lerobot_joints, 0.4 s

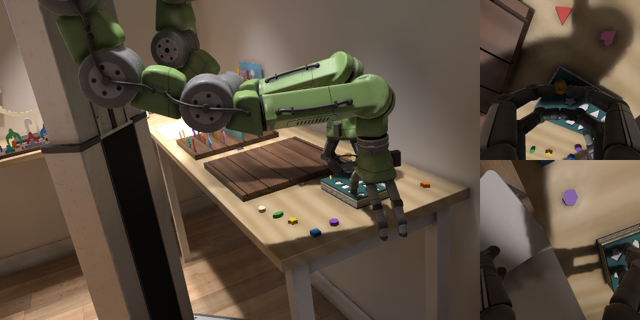R joints -23 10 42 36 149 107 56, 526 3 -1, -1 5 -100, -38 92 5, 126, tips 19 -94 133, 18 94 133, -18 95 133, -18 -94 134. L joints 2 -17 46 72 50 -128 -154, 446 190 16, -2 -8 -100, 95 -31 0, 13, tips 18 15 131, 18 -14 131, -18 -6 128, -18 7 128. Torso joints 729. Base. Camera 593 -839 454, -36 87 -34, 93 33 -16
{"right_j1.pos": -22.7, "right_j2.pos": 9.5, "right_j3.pos": 42.5, "right_j4.pos": 36.4, "right_j5.pos": 149.2, "right_j6.pos": 106.7, "right_j7.pos": 56.1, "right_grip.pos": 100, "right_thumb_x.pos": 18.7, "right_thumb_y.pos": -93.7, "right_thumb_z.pos": 133.2, "right_index_x.pos": 18.4, "right_index_y.pos": 94.1, "right_index_z.pos": 133.4, "right_middle_x.pos": -18.4, "right_middle_y.pos": 94.7, "right_middle_z.pos": 133.3, "right_ring_x.pos": -18.4, "right_ring_y.pos": -93.8, "right_ring_z.pos": 133.7, "left_j1.pos": 1.8, "left_j2.pos": -16.5, "left_j3.pos": 45.7, "left_j4.pos": 71.5, "left_j5.pos": 50.1, "left_j6.pos": -127.8, "left_j7.pos": -153.6, "left_grip.pos": 10, "left_thumb_x.pos": 18.1, "left_thumb_y.pos": 14.7, "left_thumb_z.pos": 130.7, "left_index_x.pos": 18.4, "left_index_y.pos": -14.3, "left_index_z.pos": 130.9, "left_middle_x.pos": -18.4, "left_middle_y.pos": -6.4, "left_middle_z.pos": 127.6, "left_ring_x.pos": -18.4, "left_ring_y.pos": 7.1, "left_ring_z.pos": 127.5, "t1.pos": 728.6, "forward.pos": 0.0, "left.pos": 0.0, "turn_left.pos": 0.0}

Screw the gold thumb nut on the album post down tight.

{"right_j1.pos": -24.1, "right_j2.pos": 9.7, "right_j3.pos": 42.5, "right_j4.pos": 34.9, "right_j5.pos": 146.8, "right_j6.pos": 105.4, "right_j7.pos": 58.5, "right_grip.pos": 100, "right_thumb_x.pos": 18.7, "right_thumb_y.pos": -93.6, "right_thumb_z.pos": 133.2, "right_index_x.pos": 18.4, "right_index_y.pos": 85.0, "right_index_z.pos": 138.4, "right_middle_x.pos": -18.4, "right_middle_y.pos": 85.4, "right_middle_z.pos": 139.3, "right_ring_x.pos": -18.4, "right_ring_y.pos": -94.1, "right_ring_z.pos": 133.5, "left_j1.pos": 1.7, "left_j2.pos": -16.6, "left_j3.pos": 46.2, "left_j4.pos": 71.3, "left_j5.pos": 49.1, "left_j6.pos": -126.0, "left_j7.pos": -134.7, "left_grip.pos": 18, "left_thumb_x.pos": 18.1, "left_thumb_y.pos": 21.3, "left_thumb_z.pos": 130.6, "left_index_x.pos": 18.4, "left_index_y.pos": -19.9, "left_index_z.pos": 130.9, "left_middle_x.pos": -18.4, "left_middle_y.pos": -14.3, "left_middle_z.pos": 128.8, "left_ring_x.pos": -18.4, "left_ring_y.pos": 14.9, "left_ring_z.pos": 128.7, "t1.pos": 726.4, "forward.pos": 0.0, "left.pos": 0.0, "turn_left.pos": 0.0}
